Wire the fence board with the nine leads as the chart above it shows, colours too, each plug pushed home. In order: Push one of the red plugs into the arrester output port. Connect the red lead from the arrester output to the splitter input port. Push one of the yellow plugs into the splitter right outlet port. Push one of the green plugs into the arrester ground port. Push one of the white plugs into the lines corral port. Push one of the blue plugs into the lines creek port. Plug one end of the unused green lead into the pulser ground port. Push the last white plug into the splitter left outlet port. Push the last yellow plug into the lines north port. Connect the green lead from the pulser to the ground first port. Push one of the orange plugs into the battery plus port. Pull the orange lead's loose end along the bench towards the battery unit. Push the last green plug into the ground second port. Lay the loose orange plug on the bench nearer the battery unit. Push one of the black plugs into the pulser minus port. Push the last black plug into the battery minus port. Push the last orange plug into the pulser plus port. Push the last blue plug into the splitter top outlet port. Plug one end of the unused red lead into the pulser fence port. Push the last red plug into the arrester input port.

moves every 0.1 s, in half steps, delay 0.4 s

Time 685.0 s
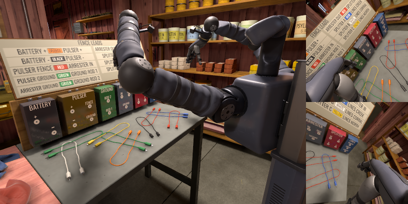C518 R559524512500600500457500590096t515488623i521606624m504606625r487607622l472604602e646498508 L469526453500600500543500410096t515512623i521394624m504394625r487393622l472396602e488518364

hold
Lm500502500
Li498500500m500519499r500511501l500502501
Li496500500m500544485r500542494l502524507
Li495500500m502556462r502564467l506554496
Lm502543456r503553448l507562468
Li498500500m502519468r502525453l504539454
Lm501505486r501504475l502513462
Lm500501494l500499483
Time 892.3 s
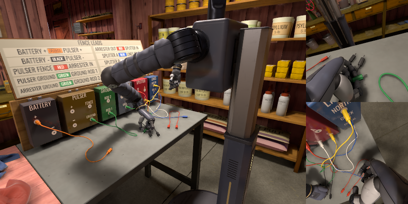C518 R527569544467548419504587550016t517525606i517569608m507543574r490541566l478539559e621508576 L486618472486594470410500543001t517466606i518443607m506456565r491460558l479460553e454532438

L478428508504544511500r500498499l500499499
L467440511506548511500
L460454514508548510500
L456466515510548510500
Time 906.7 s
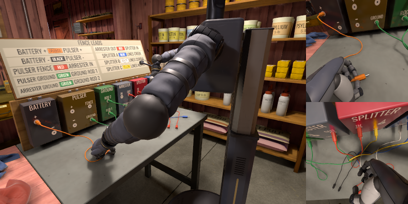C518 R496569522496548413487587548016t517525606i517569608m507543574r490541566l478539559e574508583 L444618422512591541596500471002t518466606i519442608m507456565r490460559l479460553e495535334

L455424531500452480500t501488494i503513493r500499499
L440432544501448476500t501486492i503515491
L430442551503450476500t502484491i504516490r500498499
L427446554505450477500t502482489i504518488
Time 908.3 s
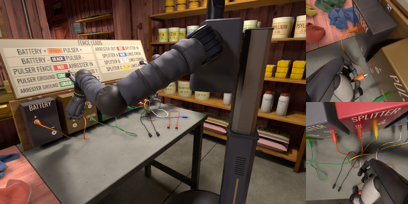C518 R496569522496548413487587548016t517525606i517569608m507543574r490541566l478539559e574508583 L405582452499579561558451565002t518466606i519443608m507455563r490457556l478459551e468539375

Lt501491495i502510494
hold
L498500502500502500500
L491500506500504500500
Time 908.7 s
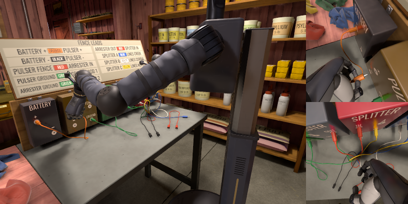C518 R496569522496548413487587548016t517525606i517569608m507543574r490541566l478539559e574508583 L404582453497578562555450566002t518466606i518443608m507455562r490456555l478458550e468539376

L485498511500506500500
L485498513500506500500e496502520
L485500511500506500500
L485502511500504500500
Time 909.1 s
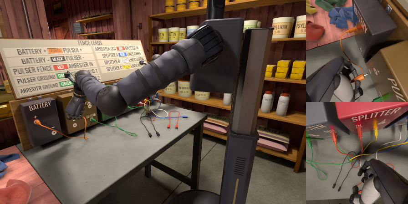C518 R496569522496548413487587548016t517525606i517569608m507543574r490541566l478539559e574508583 L404582453497578562556450566002t518466606i518443608m507455562r490456555l478458551e468539376

L485498511500504502500
L488500508
L491498506
Lt502489495i502512493m500500501r500501501
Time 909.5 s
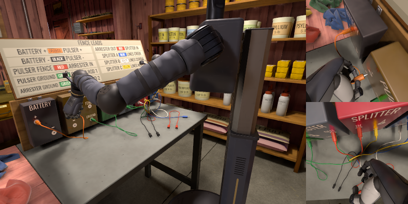C518 R496569522496548413487587548016t517525606i517569608m507543574r490541566l478539559e574508583 L401582456500578562559450563002t518466606i518443608m507455562r490456555l478458551e467539379

Lt503487493i503514491
Lt503485492i503516490
Lt504483490i502517488
L502498500t506481489i504520486
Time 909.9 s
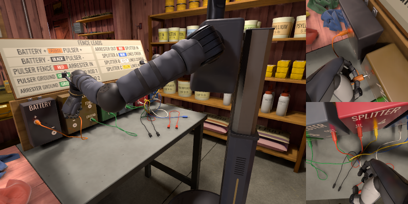C518 R496569522496548413487586549016t517525606i517569608m507543574r490541566l478539559e574508583 L398582457501579562560450563002t516466606i518443608m507455562r490456555l478458551e466539382

L509498496
L512500490
L515500489t503484492i504516490m500500499r500500499
L511500488t501489495i502512493r500499498l501500499
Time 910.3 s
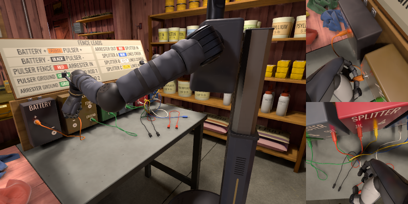C518 R496569522496548413487587548016t517525606i517569608m507543574r490541566l478539559e574508583 L398582457501579562560450563001t515465605i519443608m507455563r490457556l478458551e466538382

Lt501492497i502509495r500499499
L502500498500500498500t501492496
Li499510494
hold
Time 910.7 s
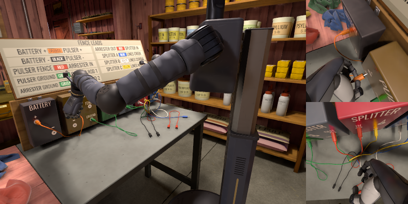C518 R496569522496548413487587548016t517525606i517569608m507543574r490541566l478539559e575508583 L401582455501578562560450562002t518466606i519444608m507455562r490457556l478458551e467539379

hold
hold
hold
L497500504493496494500
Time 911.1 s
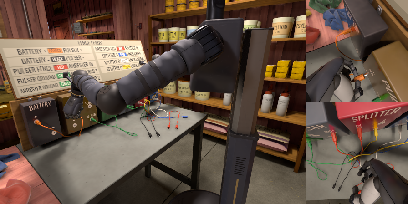C518 R496569522496548413487587548016t517525606i517569608m507543574r490541566l478539559e574508583 L401582455501578562560450563002t518466606i521443608m507455562r490456555l478458550e467539378

L494500509488494487500
L489500512489494485500t502490495i499511493m500500501r500501501l500500501
L490500510490496488500t502491496
L490498508i499510494
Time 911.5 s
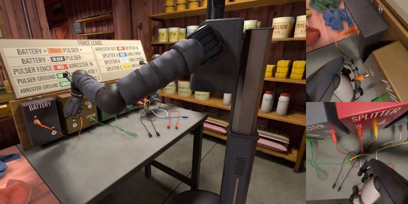C518 R496569522496548413487587548016t517525606i517569608m507543574r490541566l478539559e574508583 L401582455501579562559450563002t518466606i522443608m507455562r490456555l478458550e467539378

L490498508
Lt503489494i502512493
Lt504487493i503514491
Lt504485492i503515490
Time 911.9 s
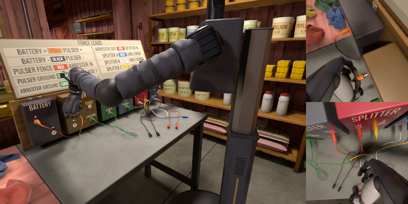C518 R496569522496548413487587548016t517525606i517569608m507543574r490541566l478539559e574508583 L399582457507583555552450569002t518466606i520443608m507455563r490457556l478458551e464536387

Lt505483491i504517489
L495498505502498502500t505480489i504519486
L500498500505494507500
L508500493510492512500
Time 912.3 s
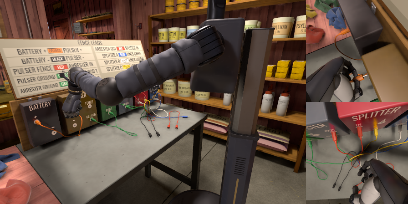C518 R496569522496548413487586549016t517525606i517569608m507543574r490541566l478539559e574508583 L399582457507583555552450569002t517466606i519443608m507455563r490457556l478458551e464535389

L510502490509490514500
L513502486510492512500t503484492i503516490m500500499r499499499
L510498492507496508500t502489495i502512493l500500499
L505498497t502492497i502509495
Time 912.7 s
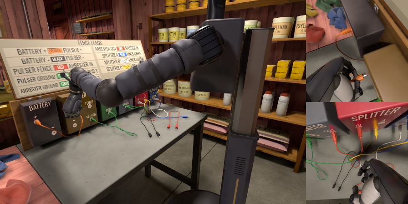C518 R496569522496548413487587548016t517525606i517569608m507543574r490541566l478539559e574508583 L399582457502582557552450570002t518466606i519443607m507455563r490457556l478458551e464536387

Li500510494
Li498511493l501500500
Li500510494
hold
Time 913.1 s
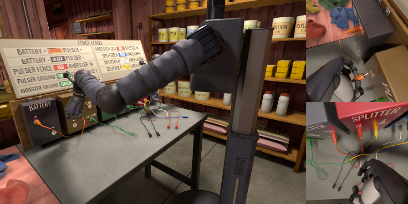C518 R496569522496548413487587548016t517525606i517569608m507543574r490541566l478539559e574508583 L401582455493578562552450569002t519466606i522443608m507455562r490456555l478458550e467539380

hold
L502500498
hold
L500500498t500490495i502509495m500500501
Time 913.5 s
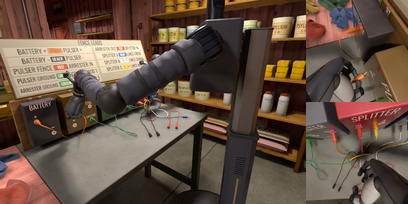C518 R496569522496548413487587548016t517525606i517569608m507543574r490541566l478539559e574508583 L401582455494578562552450569003t520467607i519444608m507455562r489456555l478458550e467539379

hold
hold
hold
L498500502503506505500
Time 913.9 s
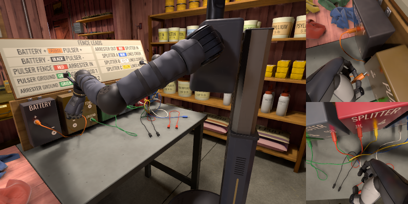C518 R496569522496548413487587548016t517525606i517569608m507543574r490541566l478539559e574508583 L401582455494578562552450569003t520467607i519444608m507455562r489456555l478458550e467539379

L495500503506516509500
L493500503510520512500
L493498503510520512500
L493500505510518510500
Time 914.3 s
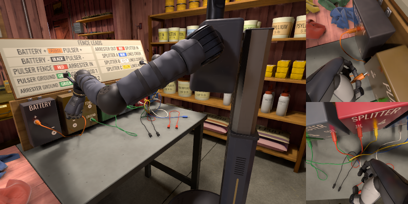C518 R496569522496548413487587548016t517525606i517569608m507543574r490541566l478539559e574508583 L401582455494578562553450569003t520467607i519443608m507455563r489456555l478458550e467539379

L490500508509514508500
L488500508505508505500
L490498508
L495498505500500500500
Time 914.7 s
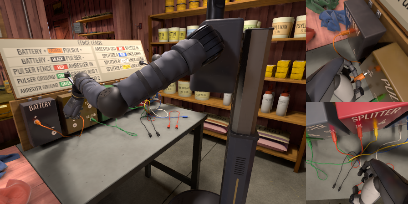C518 R496569522496548413487587548016t517525606i517569608m507543574r490541566l478539559e574508583 L400582456496574568566451557003t520467607i519443608m507455563r489456555l478458550e469540375

L497498504t501489494i502512493r500501500
Lt501486493i502513492
Lt502484492i503515491
Lt502482489i504518488
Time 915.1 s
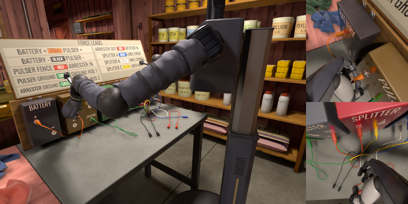C518 R496569522496548413487587548016t517525606i517569608m507543574r490541566l478539559e574508583 L398582457498571570570451552002t519467606i519443608m507455563r489456555l478458550e469541375

L497500505498498498500t503480488i504519486
L494498507498494498500
L492498511495488495500t503481490
L488496516493482492500
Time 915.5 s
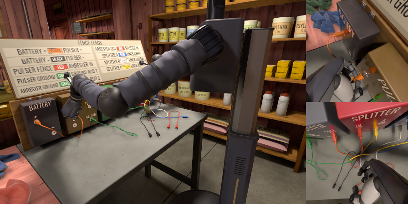C518 R496569522496548413487587548016t517525606i517569608m507543574r490541566l478539559e574508583 L398582457498571570570451552002t518466606i519443608m507455563r490457555l478458550e469541375

L488496518492478490500
L488496520490476488500
L488498518492482490500
L491500514493488494500
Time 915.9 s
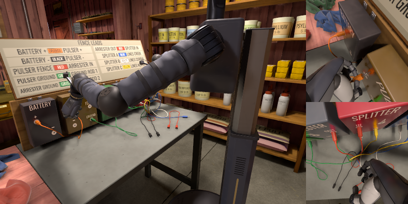C518 R496569522496548413487586549016t517525606i517569608m507543574r490541566l478539559e574508583 L397582458496573569567451556001t516465605i519443608m507455563r490457555l478458550e468540377

L494500507496494497500
L497498504
hold
Lt505484492i503517489
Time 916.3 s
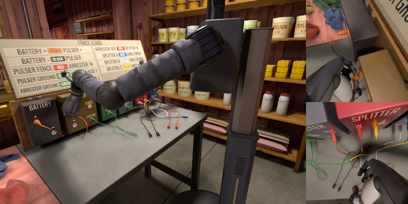C518 R496569522496548413487587548016t517525606i517569608m507543574r490541566l478539559e574508583 L395581461491577564554450568001t515465605i519443608m507455563r490457555l478458550e465538386

Lt505489495i502513492m500499498r500499499
L500500498503508505500t505493498i501509495l500500499
L499502494505518507500t504491497i502510494m500500499
L500502492507520508500t503492497i502509495l500500501
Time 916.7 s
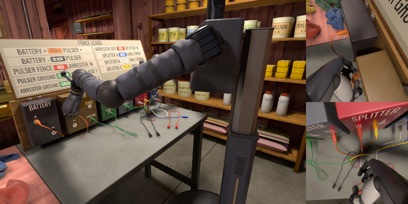C518 R496569522496548413487587548016t517525606i517569608m507543574r490541566l478539559e574508583 L394582462490577563551450570000t516464604i519445607m507455563r490457555l478458550e465538389

L501500494509520508500t501493497i501508496r500500501
L500498498509518508500t501491496i499510494m500500501
L500502498505514507500t501490496
L500502498503510505500t501489495i501512493
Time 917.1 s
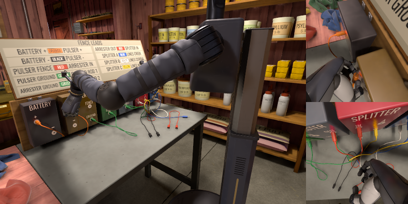C518 R496569522496548413487587548016t517525606i517569608m507543574r490541566l478539559e574508583 L394582461493576565559451564001t519465606i521445607m507454561r490456555l478458549e465538386

L497496504504508503500t502486494i499513492
Lt503484492i500515490
L497502504500502500500t503483492
L500500500
